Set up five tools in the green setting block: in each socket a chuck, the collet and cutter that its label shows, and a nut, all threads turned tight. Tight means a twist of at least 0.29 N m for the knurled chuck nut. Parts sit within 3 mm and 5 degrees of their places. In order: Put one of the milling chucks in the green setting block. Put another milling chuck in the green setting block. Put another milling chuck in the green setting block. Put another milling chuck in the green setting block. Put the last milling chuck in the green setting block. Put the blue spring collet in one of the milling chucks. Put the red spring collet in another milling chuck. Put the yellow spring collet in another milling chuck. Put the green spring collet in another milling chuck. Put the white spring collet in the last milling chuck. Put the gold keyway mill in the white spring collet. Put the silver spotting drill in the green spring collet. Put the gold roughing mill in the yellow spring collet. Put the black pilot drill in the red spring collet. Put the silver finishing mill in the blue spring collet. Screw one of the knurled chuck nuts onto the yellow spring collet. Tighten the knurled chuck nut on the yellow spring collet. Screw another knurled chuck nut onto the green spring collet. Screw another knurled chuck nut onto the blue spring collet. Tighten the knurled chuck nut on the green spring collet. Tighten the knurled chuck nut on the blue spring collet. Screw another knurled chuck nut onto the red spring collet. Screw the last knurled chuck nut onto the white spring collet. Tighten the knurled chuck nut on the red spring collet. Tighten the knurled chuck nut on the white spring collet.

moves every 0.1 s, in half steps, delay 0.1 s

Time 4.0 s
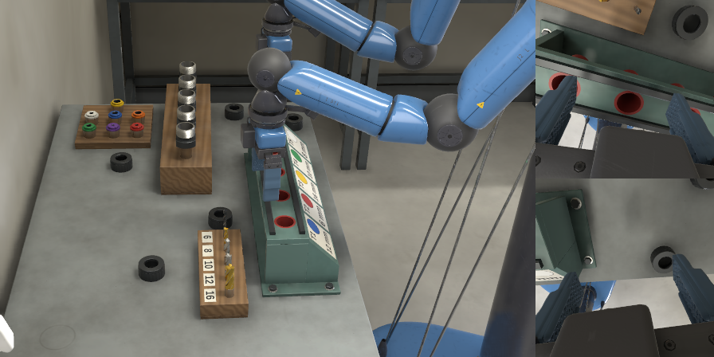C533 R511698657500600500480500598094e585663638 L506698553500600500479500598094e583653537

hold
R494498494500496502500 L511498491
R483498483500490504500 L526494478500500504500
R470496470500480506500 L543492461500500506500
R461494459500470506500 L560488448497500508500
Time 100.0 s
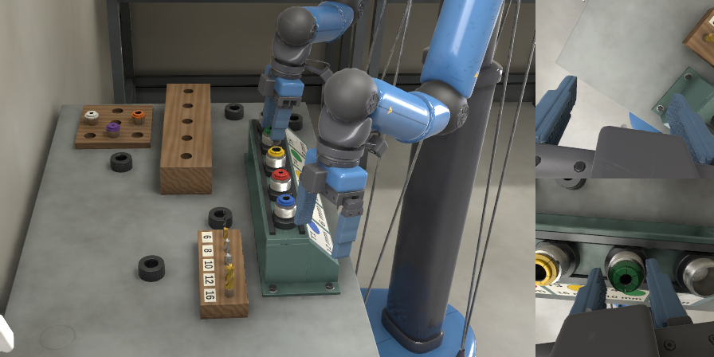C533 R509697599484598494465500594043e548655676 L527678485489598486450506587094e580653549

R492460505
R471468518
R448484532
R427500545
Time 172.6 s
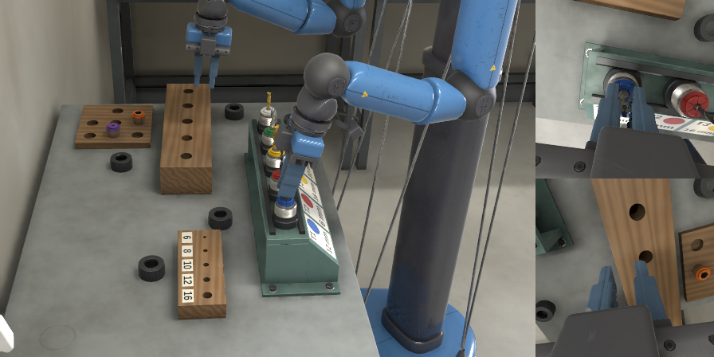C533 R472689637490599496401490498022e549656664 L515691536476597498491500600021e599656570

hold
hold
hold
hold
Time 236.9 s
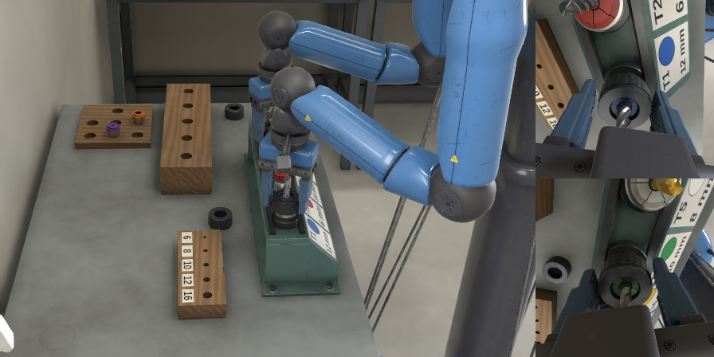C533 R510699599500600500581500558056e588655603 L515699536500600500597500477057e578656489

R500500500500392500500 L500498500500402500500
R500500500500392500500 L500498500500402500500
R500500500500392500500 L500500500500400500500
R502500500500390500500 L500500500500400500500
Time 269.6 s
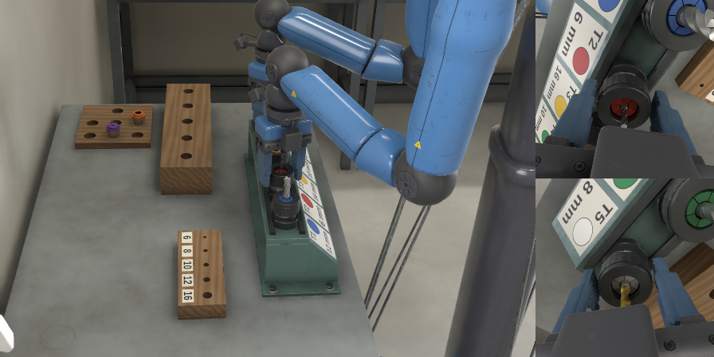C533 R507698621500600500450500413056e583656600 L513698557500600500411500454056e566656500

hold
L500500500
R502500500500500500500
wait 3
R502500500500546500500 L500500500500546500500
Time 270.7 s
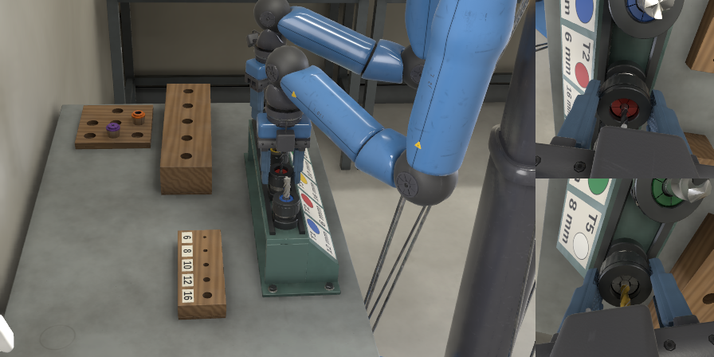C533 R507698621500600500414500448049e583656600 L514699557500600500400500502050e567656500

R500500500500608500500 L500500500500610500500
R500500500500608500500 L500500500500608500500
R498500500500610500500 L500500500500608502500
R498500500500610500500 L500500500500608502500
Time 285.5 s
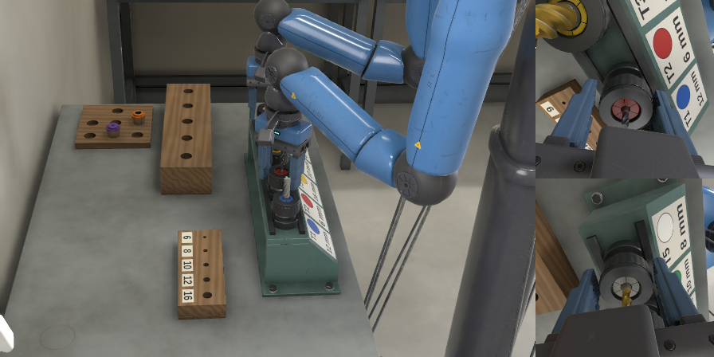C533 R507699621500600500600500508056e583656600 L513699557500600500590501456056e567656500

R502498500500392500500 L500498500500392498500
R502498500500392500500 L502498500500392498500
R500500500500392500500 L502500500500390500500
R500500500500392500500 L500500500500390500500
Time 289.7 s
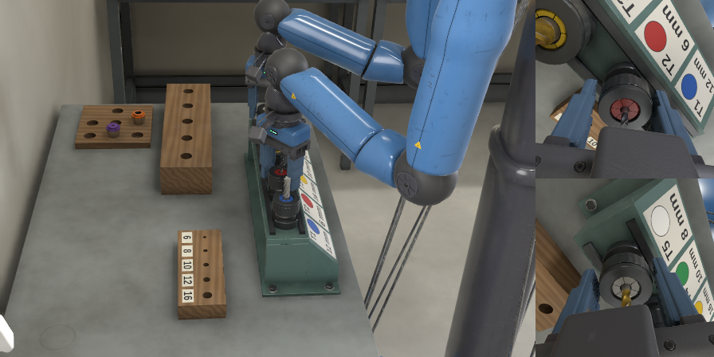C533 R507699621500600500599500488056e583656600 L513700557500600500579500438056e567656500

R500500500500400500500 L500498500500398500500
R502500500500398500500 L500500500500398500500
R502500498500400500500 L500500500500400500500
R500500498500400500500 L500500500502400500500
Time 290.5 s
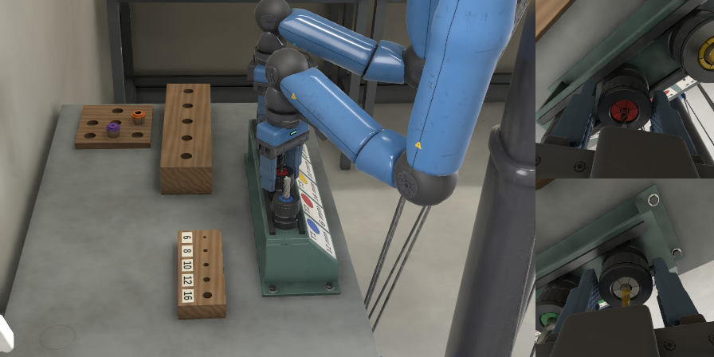C533 R507699621500600500514500599056e584656600 L513700557500600500562500578056e567656500

R500500500500400500500 L500498500500398500500
R500500500502400500500 L500498500500398500500
R500500500502400500500 L502500500500398500500
R500500500500400500500 L502500500500398500500
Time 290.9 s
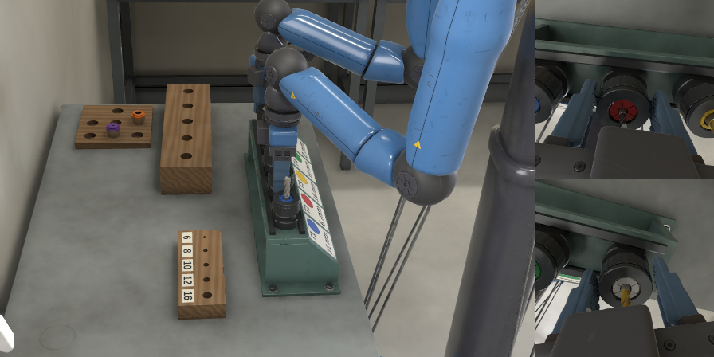C533 R507699621500600500441500580056e583656600 L513699557500600500489500599056e566656500

R500500500500400500500 L500500498500398500500
R500498500500398500500 L500500500500398500500
R500498500500398500500 L500500500500398500500
R500500500500400500500 L500498500500398500500
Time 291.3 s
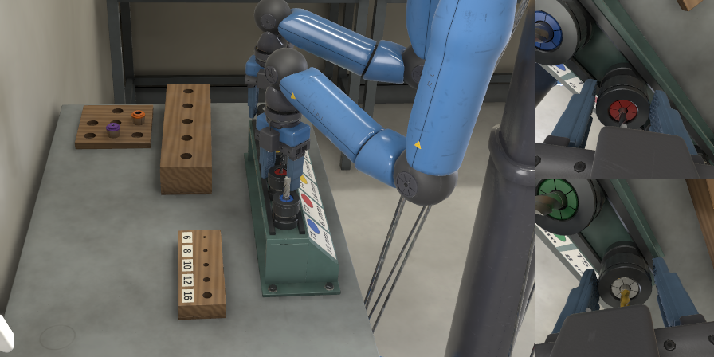C533 R507699621500600500401500516056e583656600 L513700557500600500422500562056e566656500

R500500500502400500500 L500498500500398500500
R500500500502406500484 L500500500500406500483
R502500500500440500500 L500500500500440500500
R502500500500478500500 L500500500500478500500
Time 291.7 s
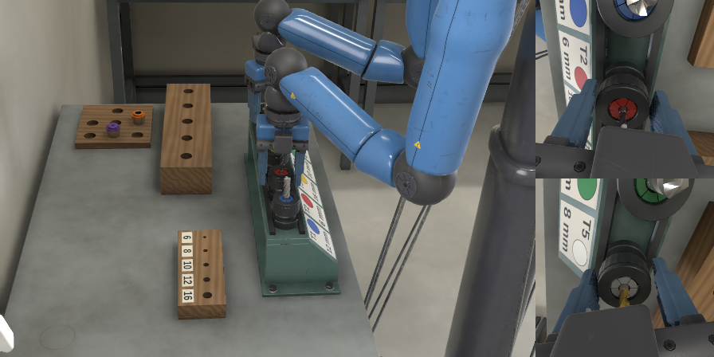C533 R507699621500600500417500444056e583656600 L513700557500600500400500491056e566656500

hold
hold
hold
hold
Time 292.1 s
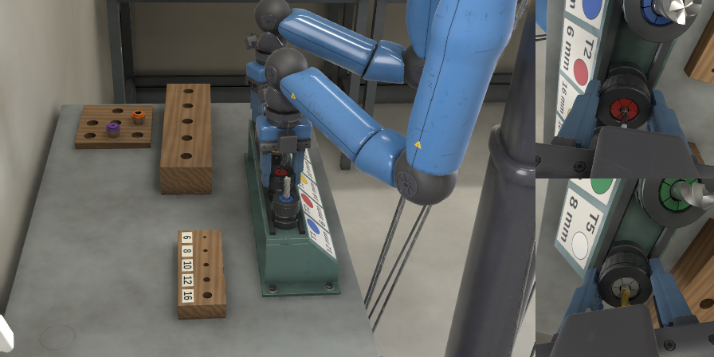C533 R507699621500600500423500436049e583656600 L514700557501600500402500481049e566656500

hold
R500500500500546500500 L498500500500546502500
R500500500500590500500 L498500500500592502500
R500500500500604500500 L498500500500606502500
R500500500500604500500 L498500500500606500500
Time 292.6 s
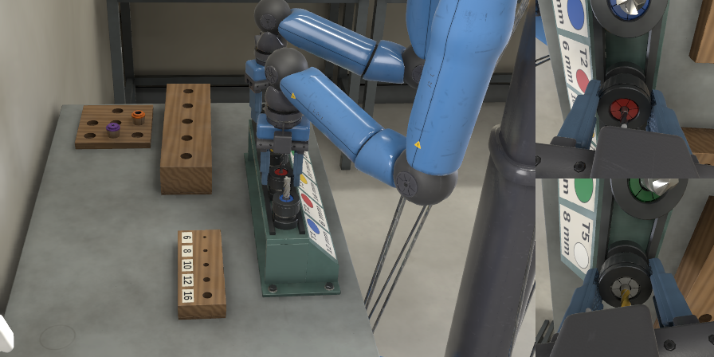C533 R507699621500600500406500465049e583656600 L514700557500600500401500515049e566656500

R500500500500606500500 L498500500502606500500
R500500500500606500500 L498500500502608500500
R500500500500606500500 L498500500500608502500
R500500500500606500500 L498500500500608502500
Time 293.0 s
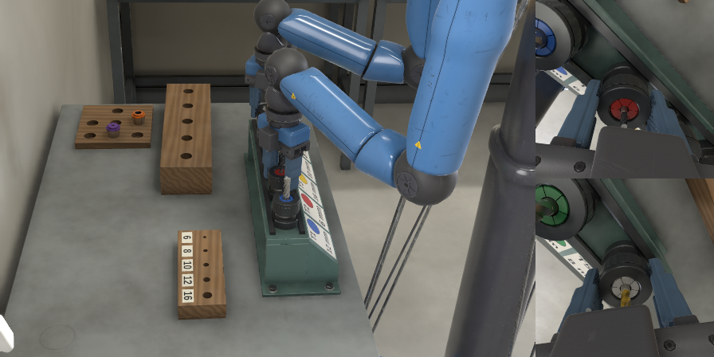C533 R508699621500600500410500544049e583656600 L514700557501600500443500582049e566656500

R500500500500606500500 L496500500500608500500
R500500500500604500500 L496500500500606500500
R500500500500604500500 L498500500502606500500
R500500500500606500500 L498500500502608500500
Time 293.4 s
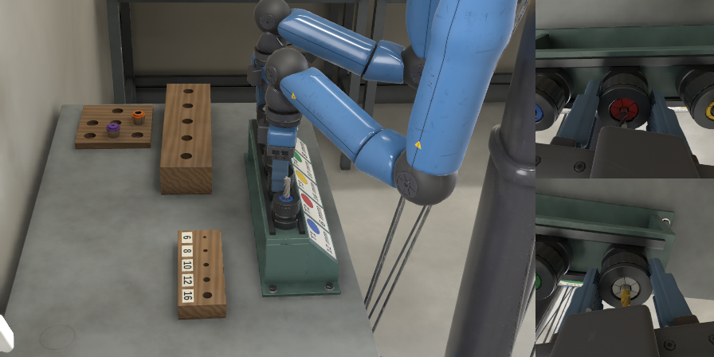C533 R508699621500600500470500595049e583656600 L514700557500600500521500598049e566656500

R500500500500606500500 L498500500500608500500
R500498500500606500500 L498500500500608500500
R500498500500606500500 L498500502500606500500
R500498500500606500500 L498500502500606500500
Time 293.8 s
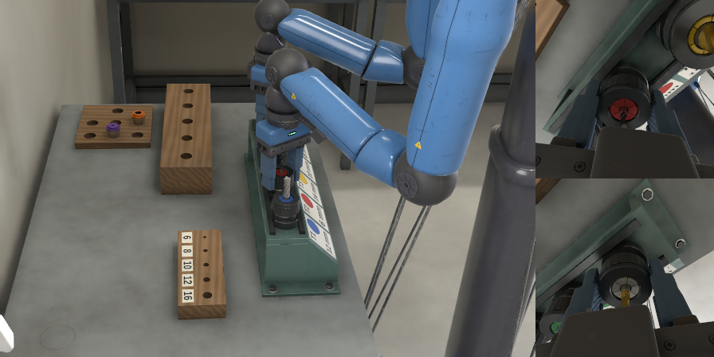C533 R508700621500600500548500588049e583656600 L514700557500600500586500550049e567656500

R500498500500604500500 L498500502500608500500
R500498500500604500500 L498500500502608500500
R500498500500606500500 L498500500502606500500
R500498500500606500500 L498500502500606502500
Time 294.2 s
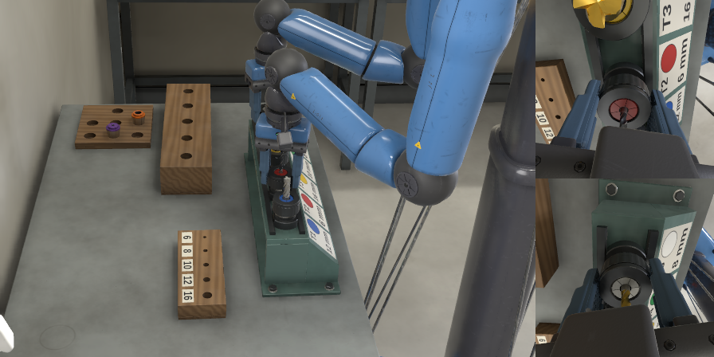C533 R508700621500600500597500526049e583656600 L514700557500600500596500471049e567656499

R500498500500606500500 L498500502500608502500
R500498500500606500500 L498500500500608500500
R500498500500606500500 L498500500500606500500
R500498500500606500500 L498500502500608502500
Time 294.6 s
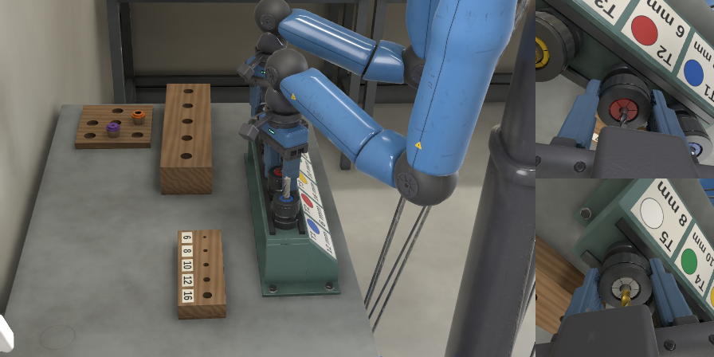C533 R507700621500600500585500448049e583656600 L513700557500600500546500411050e567656499

R500500500500608500500 L500500502500610502500
R500500500500602500500 L502500500500606500500
R500500500500564500500 L502500500500566498500
R500500500500524500500
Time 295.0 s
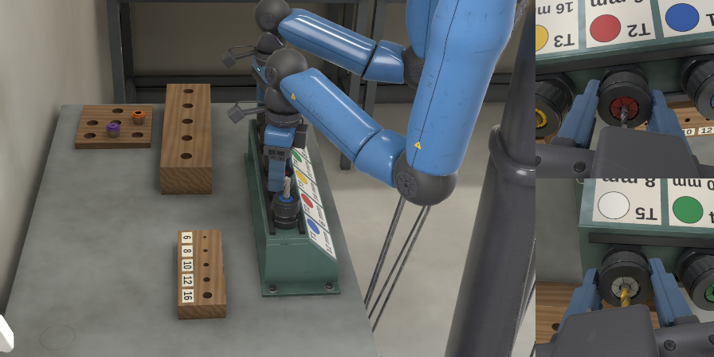C533 R507699621500600500524500403050e583656600 L513700557500600500469500405050e566656500

L502500498500506500500
hold
R502500500500504500514 L502500498500504500515
hold
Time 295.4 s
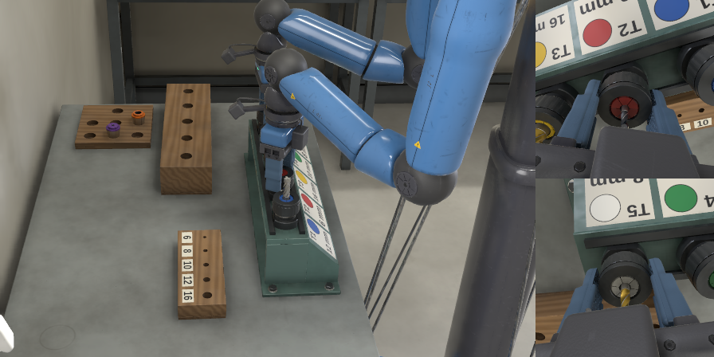C533 R507699621499600500516500401049e583656600 L513700558500600500460500408049e566656500

hold
hold
hold
hold
R498496500 L500494500
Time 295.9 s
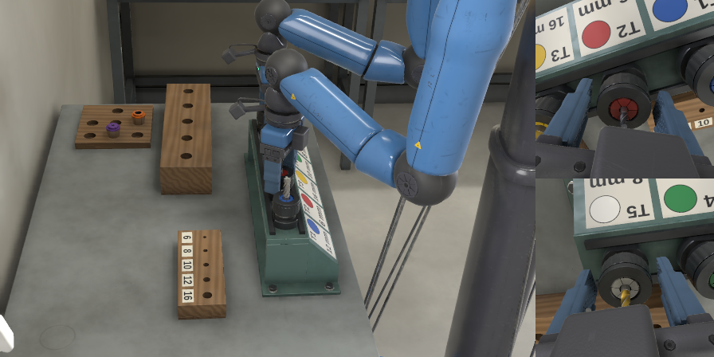C533 R508700621500600500514500401064e584656600 L513700557500600500459500409064e567656500

R498476500 L500474500
R496456500 L500452502502500502500
R480456505502500504500 L498434504511500511500
R459466511502500506530 L496424506521500520530
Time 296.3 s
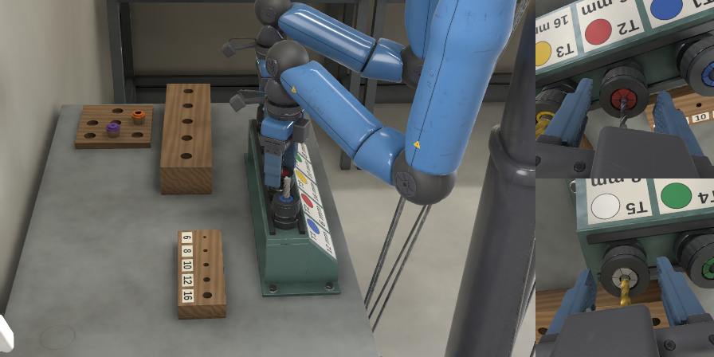C533 R507695621500600500514500401064e582656601 L513694557499600501459500409064e566656500

R432482519 L494426506526500524500
R412498524500500498500 L494430506526500524500
R404512525 L492434505526500524500
R410518524500500498500 L491434507525500522500
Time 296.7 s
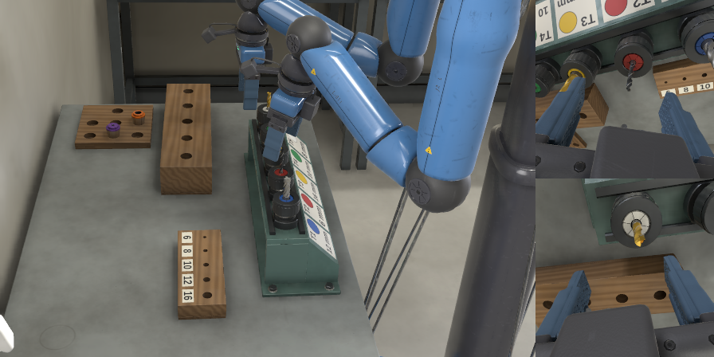C533 R493690625498600501514501401085e568656604 L512678559483597519458510410085e571656495

R437522518500500498500 L496444506519500517500
R467522510500500498500 L500460504513500513500
R490514503 L502480502
L502494500
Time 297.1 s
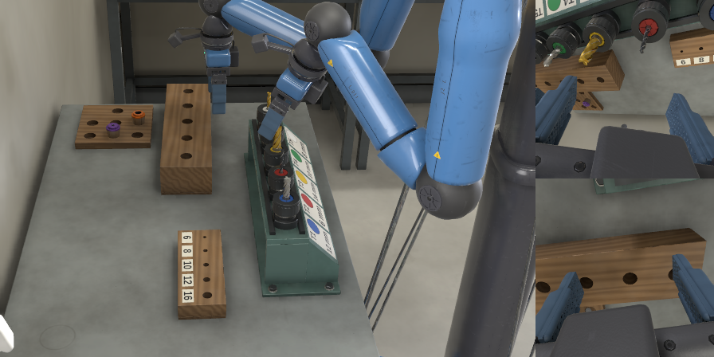C533 R479695629500600500514500401094e554653608 L511666560470590532456517412094e574656491

hold
hold
R498500500
hold
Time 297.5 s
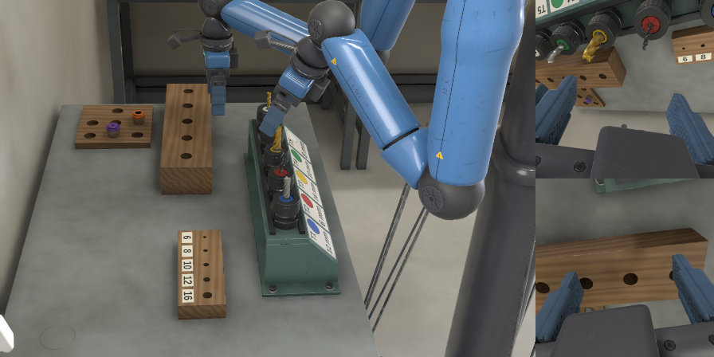C533 R479696628500600501514501401094e554653608 L511665560469589533456517412094e574656491

R498500500
hold
hold
hold
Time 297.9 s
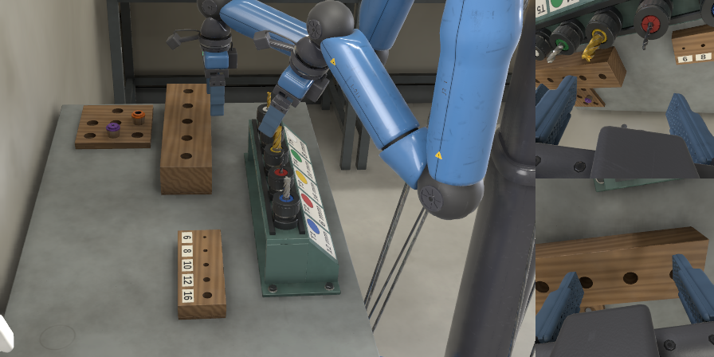C533 R478696629500600501514501401094e554653608 L511665560469589533456517412094e574656491

hold
hold
hold
hold
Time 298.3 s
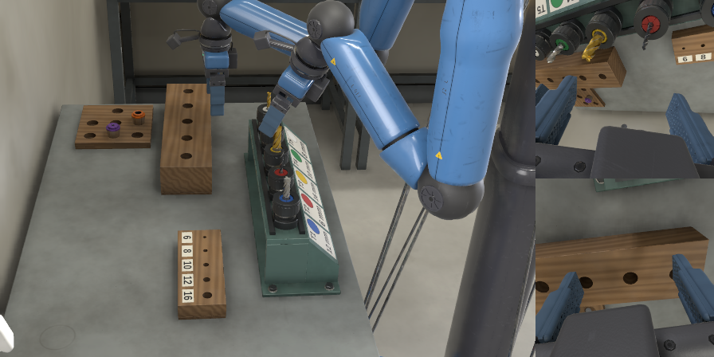C533 R478696628500600501514501401094e554653608 L511665560469589533456517412094e574656491

hold
hold
hold
hold
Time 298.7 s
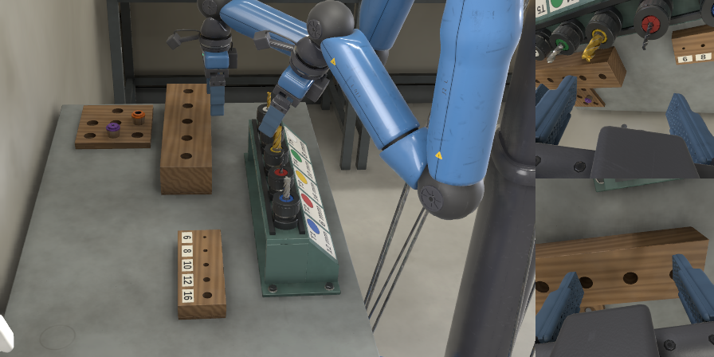C533 R478696629500600501514501401094e554653608 L511665560469589533456517412094e574656491

done
